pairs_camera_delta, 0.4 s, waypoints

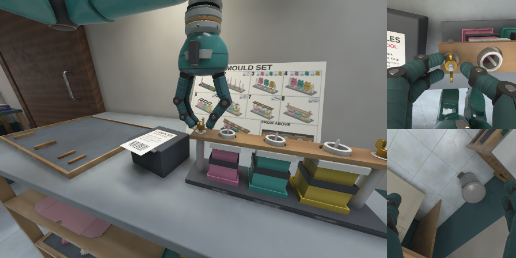R 400 -38 -164, 0 93 37, -42 -34 84, 126, tips 0 -75 146, 12 74 147, -12 74 147. L 16 -18 270, 0 93 36, 91 15 -39, 20, tips 0 20 146, 12 -17 147, -12 -17 146. Base. Head 40 22. Camera 220, 0 -93 -37

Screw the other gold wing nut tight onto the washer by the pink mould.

L: position x=-35 y=+2 z=-12 rotation rx=+0.1 ry=-10.0 rz=-4.0 grip=+16 thumb thumb_x=+0 thumb_y=+7 thumb_z=-1 index index_x=+0 index_y=-9 index_z=-1 middle middle_x=+0 middle_y=-9 middle_z=+0
